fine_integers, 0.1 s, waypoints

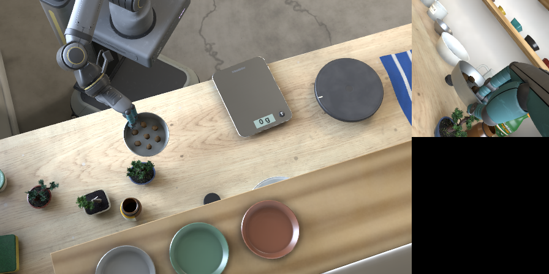R 293 -373 1089, 34 -14 -93, 91 -21 36, 0, tips 13 33 104, 17 43 105, 2 44 105. Camera 638 -729 2375, -12 30 -95, 89 45 3
29280,-37347,108879,22088,17354,2611,0,1289,3325,10356,1745,4347,10516,225,4383,10511

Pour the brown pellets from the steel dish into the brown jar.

29184,-41664,109507,23744,13501,463,67,1621,5783,9090,1592,2650,9610,428,3403,9968
